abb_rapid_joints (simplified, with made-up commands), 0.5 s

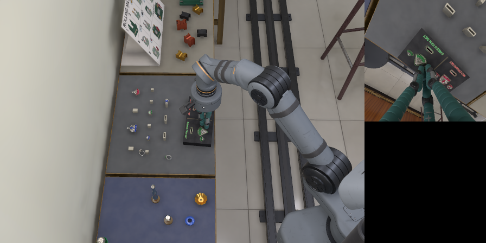R joints -16 -17 44 79 -18 66 40, 575 288 31, 0 0 -100, 42 91 0, 7. Torso joints 624. Base. Camera -232 526 1345, 53 -10 -84, -23 -97 -3
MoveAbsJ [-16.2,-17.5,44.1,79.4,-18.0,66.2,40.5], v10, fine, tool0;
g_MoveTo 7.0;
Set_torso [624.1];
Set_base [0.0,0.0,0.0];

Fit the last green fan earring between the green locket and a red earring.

MoveAbsJ [-21.0,-16.8,47.9,69.5,-20.3,73.8,38.2], v150, fine, tool0;
g_MoveTo 0.1;
Set_base [0.0,-0.1,0.0];
